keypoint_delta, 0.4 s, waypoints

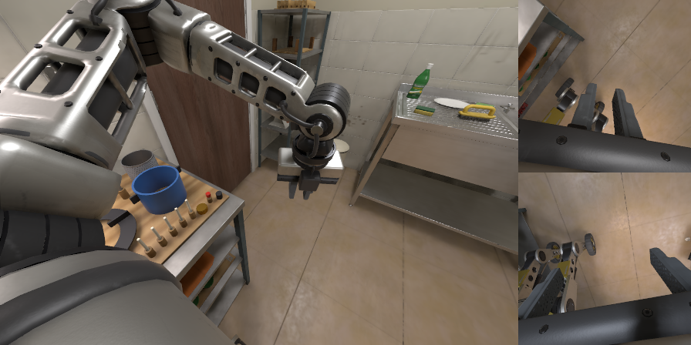R 432 266 -115, 0 100 0, 84 0 -54, 110. L 92 300 270, 1 98 17, 100 0 -9, 22. Base. Head 33 41. Camera 479, 0 66 75, 100 0 0

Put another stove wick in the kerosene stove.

R499499499500501500500501500 L499499499500500500500501500 B499500537
